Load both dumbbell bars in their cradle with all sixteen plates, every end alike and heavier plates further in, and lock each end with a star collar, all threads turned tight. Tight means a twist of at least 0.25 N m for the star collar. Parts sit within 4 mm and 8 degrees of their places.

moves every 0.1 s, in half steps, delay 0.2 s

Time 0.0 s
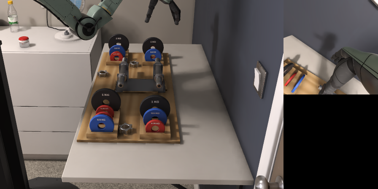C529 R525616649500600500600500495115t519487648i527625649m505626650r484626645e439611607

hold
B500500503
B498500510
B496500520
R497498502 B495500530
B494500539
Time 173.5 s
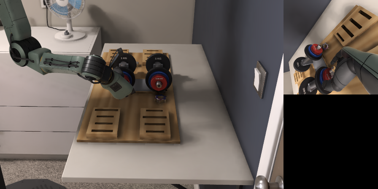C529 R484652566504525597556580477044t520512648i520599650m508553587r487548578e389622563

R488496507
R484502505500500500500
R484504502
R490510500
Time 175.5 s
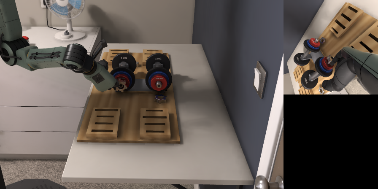C529 R471647570509526596551582473041t520513648i519595650m508553590r487548580e376625571

R538518500i501505500
R527532502i500507500
R517538502i500507499
R506526501i499508499
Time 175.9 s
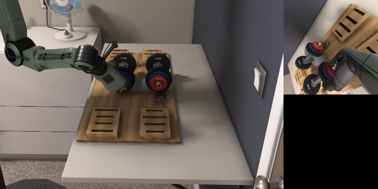C529 R479648570508525596551582474040t520513648i521593650m508553590r487548580e383624567

hold
Ri498504500
hold
R498502501
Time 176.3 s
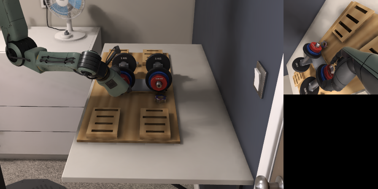C529 R481653570508525596552582474044t520513648i521600649m508553590r487548580e384623567

R493514501i498500500
R486530501
R474530503
R464522503i499499500
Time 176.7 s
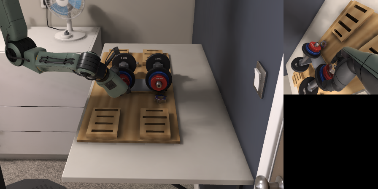C529 R480655570508526596552582474045t520513648i519601650m508553590r487548580e383623567

R458508502i500498500
R457494504i500497500
R463478501i500496500
R473466501i500495501
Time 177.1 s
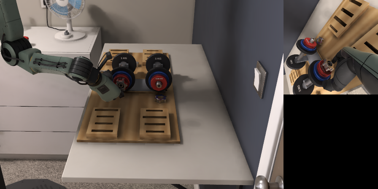C529 R473659571509526596552582474045t520513648i519603650m508553590r487548580e378625570

R488460502i501494501
R504456502i502494501
R521460501i502495500
R535468503i502497500
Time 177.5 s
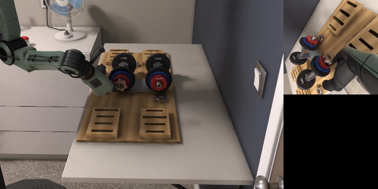C529 R467652571509526596551582473043t520513648i518599650m508553590r487548580e373625573

R544482501i502500500
R547496501i501502500
R541512500i501504500
R534526501i500506500
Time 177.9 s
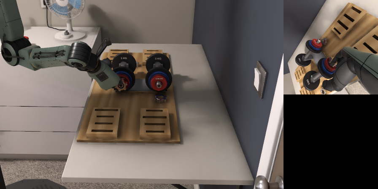C529 R475646571508526596551582474040t520513648i520593650m508553590r487548580e378624570

R520536502i500507500
R507542502i499508499
R491542502i498508499
R477536503
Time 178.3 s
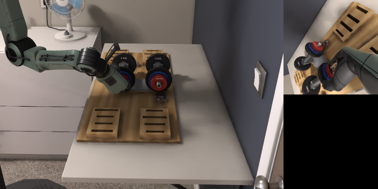C529 R481652571508525596552582474042t520513648i521596650m508553590r487548580e383623567

R464526503i498503500
R457514504
R457498504i499498500
R460484501i499496500
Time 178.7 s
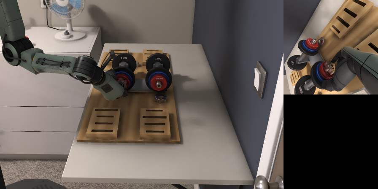C529 R476659572508525596552582474046t520513648i520604649m508553590r487548580e379624569

R470470501i500495500
R483462501i500494501
R498458501i501493501
R517458502i502493501
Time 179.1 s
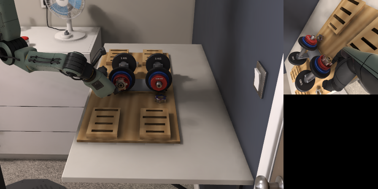C529 R468655572509526596551582473046t520513648i517604649m508553590r487548580e373625573

R532470502
R542484502i502499500
R540496502i502502500
R534504501i501506500
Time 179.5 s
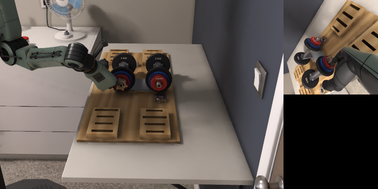C529 R470648573509526596551582473041t520513648i519594650m508553590r487548580e375625572

R527510502i501509500
R520512502i500512500
R515514503i499515501
R511516501i498515500
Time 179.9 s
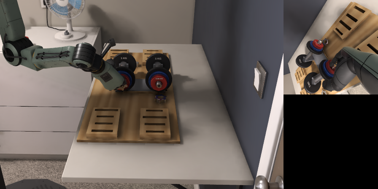C529 R477648573508526596552582474038t520513648i521589649m508553590r487548580e380624569

R506514501i497514500
Ri497513499
Ri496510499
hold
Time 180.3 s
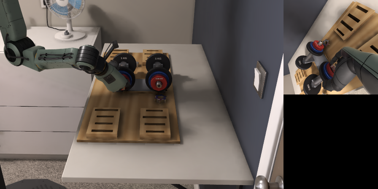C529 R480650573508525596552581474044t520513648i522600650m508553590r487548580e382624568

Ri496504500
R497506500i496503500
R499512498i496502500
R500518500i496502499
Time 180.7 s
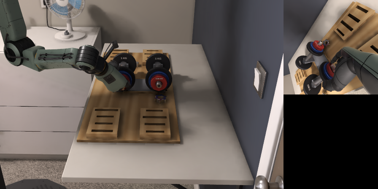C529 R480650573509525596553581474045t520513648i521603650m508553590r487548580e382624569

R498518501i496502499
R496518501i496503499
R494520502
R492522503
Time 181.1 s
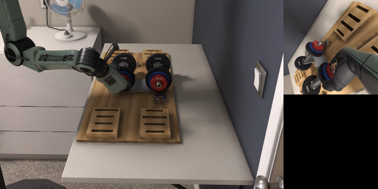C529 R481652573509525596553581474043t520513648i520599650m508553590r487548580e382624568

R490522503
R487522506i495509499
R484522505i494511499
R484522505i493513499
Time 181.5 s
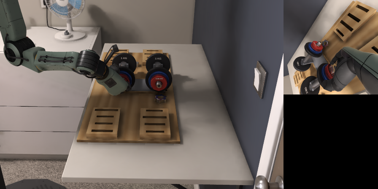C529 R481653572509526596554580474041t520513648i521594650m508553590r487548580e382624569

Ri492514499
Ri491516499
Ri491517499
Ri490518499
R487518506i490519498
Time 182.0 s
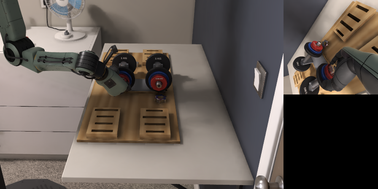C529 R481654572510526596555579473040t520513648i522592650m508553590r487548580e381624569

R494510505i489520498
R502500503i489520498
R507492502i490520497
R507488499
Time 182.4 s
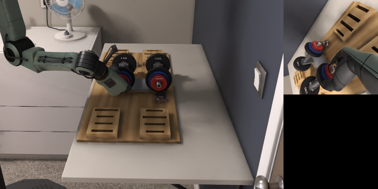C529 R481653573509526596555579473041t520513648i520595650m508553590r487548580e381624569

R515486490i497500499
R520492484i502487501
R521498481496498498500i503485501
R520500484491494495500i503489501
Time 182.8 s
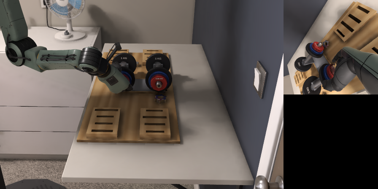C529 R482651572509526596552581474051t520513648i516615648m508553590r487548580e384623567

R522502485488492492500
R524502486484490487500
R526504487480488485500
R527504489478486485500
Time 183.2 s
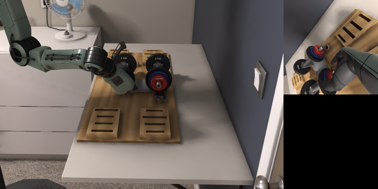C529 R487651568506530595555579472044t520513648i519600650m508553590r487548580e389622564

R525504490479486483500
R521506491480488485500
R515504493486492488500
R508502497492496493500
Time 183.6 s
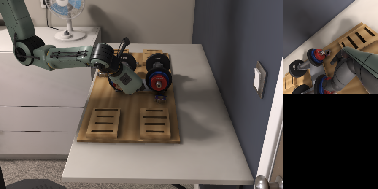C529 R493652565500545590568566467043t520513648i520599650m508553590r487548580e394621563

R503500498495498497500
hold
hold
hold
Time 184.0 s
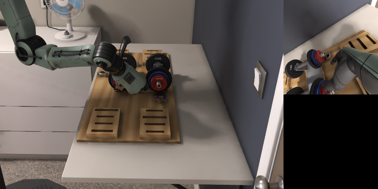C529 R495653564499552586573559466043t520513648i520599650m508553590r487548580e395620563

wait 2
Re502510499
Re502518499
R501498502e503522498
Re505524496
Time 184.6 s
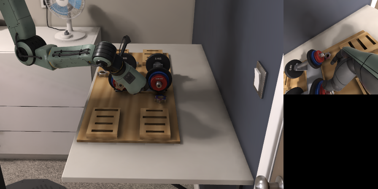C529 R495653564499552586573558465043t520513648i520599650m508553590r487548580e395621563

Re505526496
Re506530495
Re508532497
Re509534495
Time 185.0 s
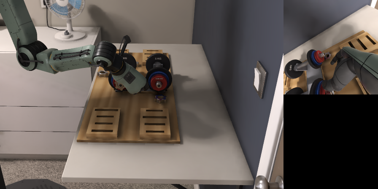C529 R496653564499552585573558465043t520513648i520599650m508553590r487548580e396627562

R500498500e511534494
Re511536494
Re512536493
Re512536493
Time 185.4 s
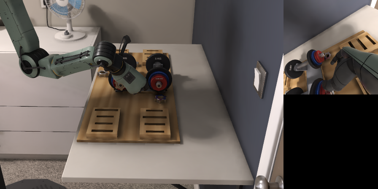C529 R495653564499552585573558465043t520513648i520599650m508553590r487548580e398634561

Re514534492
Re514534492
R500500500e514534492
Re514534492
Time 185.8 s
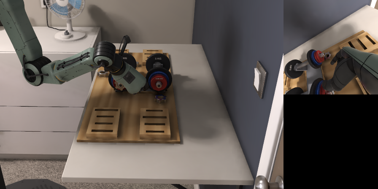C529 R495653564499552585573558465043t520513648i520599650m508553590r487548580e400642560

Re515532490
Re514528492
Re512524493
R500502500e511518494
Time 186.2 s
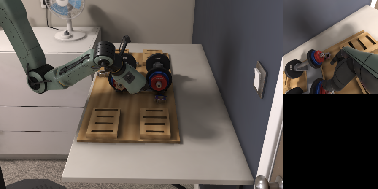C529 R495653564500552585573558465043t520513648i520599650m508553590r487548580e403650558

Re509514495
hold
Re503508498
hold
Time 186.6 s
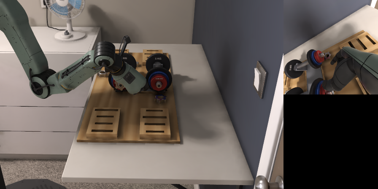C529 R495653564499552585573558465043t520513648i520599650m508553590r487548580e406654557

hold
hold
hold
R503502500499498498500
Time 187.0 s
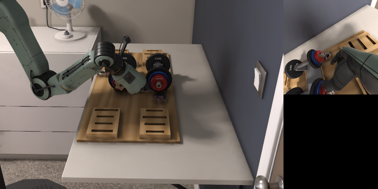C529 R495653564499552586573558465043t520513648i520599650m508553590r487548580e406655557

R508502497493496495500
R513504494487492490500
R519506492483488485500
R524508491479486483500
R527508492476484483500
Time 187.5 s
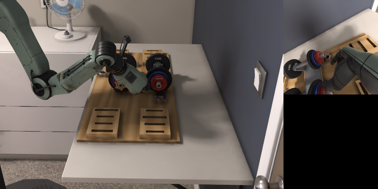C529 R497654563498556583577554465043t520513648i520599650m508553590r487548580e407655557

R527510492475484482500
R527512492477486480500
R527514492477486480500
R528514490475484482500
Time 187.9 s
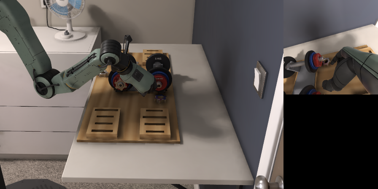C529 R503657560497570571587537468043t520513648i520599650m508553590r487548580e410654557

R531516491475484482500
R533520489477484480500
R534522488477486480500
R536524487478488482500
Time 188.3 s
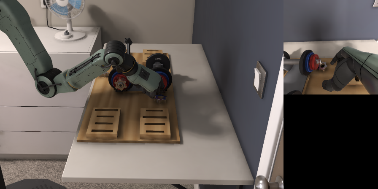C529 R509660558500582557595518474043t520513648i520599650m508553590r487548580e411653558

R535522490483490485500
R533522489490494490500
R527522489
R520518489499500498500
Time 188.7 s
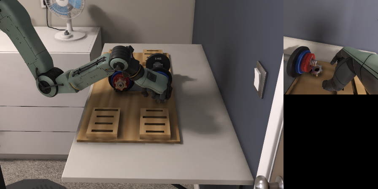C529 R518666554505590544599502483043t520513648i520599650m508553590r487548580e412653559

R511510494
hold
hold
hold
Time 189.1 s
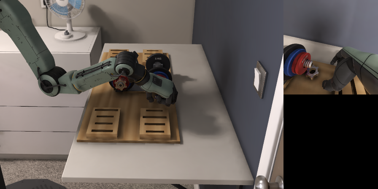C529 R522670552506591542599500484043t520513648i520599650m508553590r487548580e414652558

R499500508
R499500518
R499500537504502499500
R498500552509502498500
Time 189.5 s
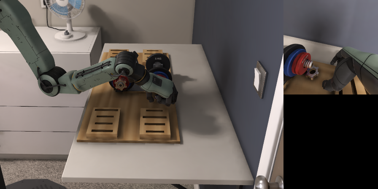C529 R522670553507591542599500484043t520513648i520599650m508553590r487548580e414652559

R498500558512502498500
R498500552510502497500
R498500540
R499500524503500500500
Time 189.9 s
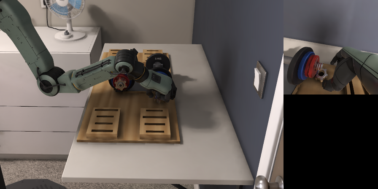C529 R522670562508589546599500483043t520513648i520599650m508553590r487548580e411654562

R500500510
hold
hold
hold
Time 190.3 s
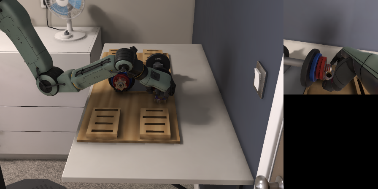C529 R522670570509587549598500482043t520513648i520599650m508553590r487548580e410655565

hold
R500506500t500503500i500496500
R500514500t500504500i500495500
R500522500t500504500i500495500
R500526500t500504500i500495500
